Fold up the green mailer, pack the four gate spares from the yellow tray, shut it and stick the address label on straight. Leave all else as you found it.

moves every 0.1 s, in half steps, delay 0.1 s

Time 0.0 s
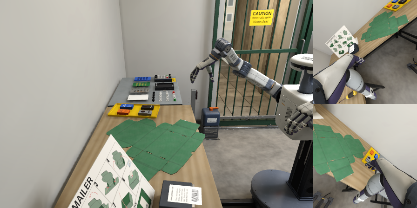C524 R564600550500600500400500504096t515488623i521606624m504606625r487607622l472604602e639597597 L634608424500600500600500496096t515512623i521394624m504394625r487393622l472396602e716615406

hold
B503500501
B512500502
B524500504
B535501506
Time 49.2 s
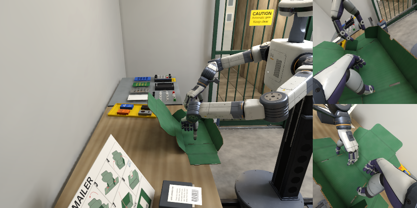C524 R553638534502599486409496460054t515512624i521581625m504581625r487581622l473584609e604599629 L546655496508600503521502402069t515494624i521409626m504411625r488411622l472408608e615588432

R499518492500496500500 L511482415503432480500t500497500i500501500m500501500e558476436
R499536489 L505486415503432480500t500493500i500503500m500501500e555478446
R499554484 L505486412505432481500t500501500i500502500e554476451
R501566483 L506488411505430481500e553474455
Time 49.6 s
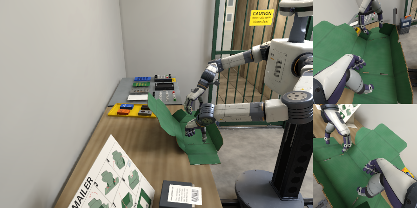C524 R553643532503599486410496457054t515512624i521581625m504581625r487581622l473584609e605602627 L549651479518598512562498422062t515489624i521412625m504413625r488412622l472410609e627583420

R499568484 L501490414504430478500
R499568484 L475500425508434473500
R501566486 L444514436515438468500
R499550492 L420528456520446465500
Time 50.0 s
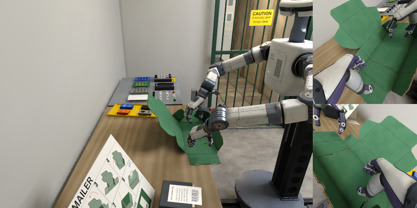C524 R553657529503599486410496457054t515512624i521581625m504581625r487581622l473584609e607608623 L547649462525593527590488459065t515493624i521413625m504413625r488412622l472410609e630581417

R498536496 L411534471520452465500
R497522500 L429530506514466475500
R502520501 L456526537507482488500
R503516502 L479520557502494497500e473506532
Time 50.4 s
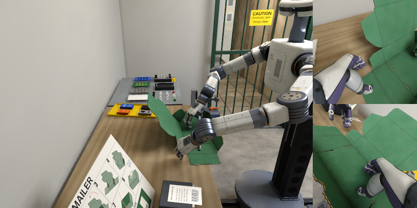C524 R552663528502599485410496457054t515512624i521581625m504581625r487581622l473584609e607611622 L532655460532582547595472484065t515493624i521413625m504413625r488412622l472410609e617587430

L486518557
L489512540
L494508518
hold
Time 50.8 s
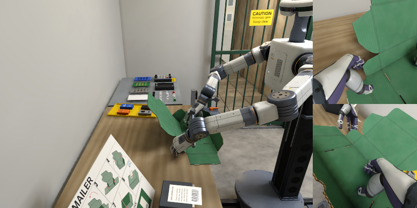C524 R552663528503599486410496457053t515513624i521581625m504581625r487581622l473584609e607611621 L530658470532582548595472485065t515493624i521413625m504413625r488412622l472410609e614587433

R502516501
Rm501501500
hold
hold
Rt500499501 L496502499
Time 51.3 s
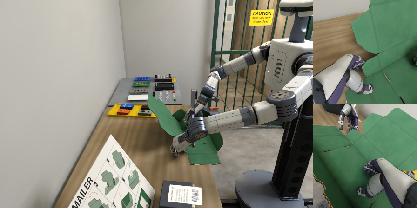C524 R552663528503599486410496457054t515513624i521581625m505581625r487581622l473584609e607611621 L530658470532582548595472485065t515493624i521413625m504413625r488412622l472410609e614587433

hold
L496504499
Rm500501500
hold
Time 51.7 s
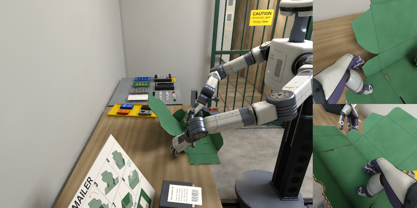C524 R552663528503599486410496457054t515513625i521581625m505581625r487581622l473584609e607611621 L529658469532582548595472485065t515493624i521413625m504413625r488412622l472410609e614588434

Rm499501500
Rm499501501 L506496499499500502500
L523484500495498504500
L540472501492498504500
Rt501499500 L548470507492498504500
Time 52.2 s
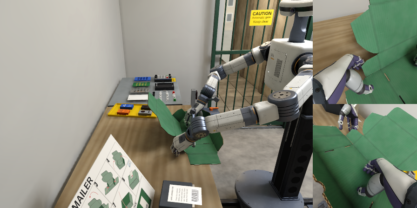C524 R552663528503599486410496457054t515512625i521581625m504581625r487581622l473584609e607610621 L532656470530583546595473486065t515493624i521413625m504413625r488412622l472410609e619584427

L549474512491498505500
L548480517489498504500
R500518503500500500500 L547482524488496506500i501502500e532462469
L544486532487496507500e522460479
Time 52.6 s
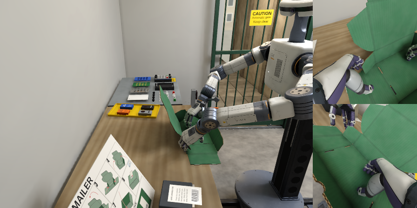C524 R552663528502599486410496457054t514512624i521581625m504581625r487581622l473584609e607611621 L542651472526588540596476490066t515493624i520412625m504413625r488412622l472410609e626577419

L539490541487496510500i501503500
L532494547487496510500
Rm500501500 L521496552486496512500
L507498556486496512500i500503500
